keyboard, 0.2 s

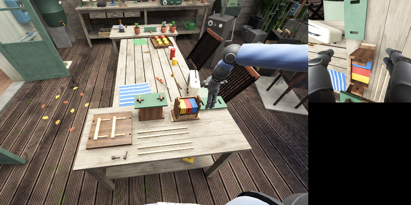R 350 650 663, 2 96 29, 12 28 -95, 149, tips 0 -87 177, 15 85 178, -15 85 178. Base. Camera 862, 0 73 68, 100 1 0

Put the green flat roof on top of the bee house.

> d42 w36 k5 j1 x1
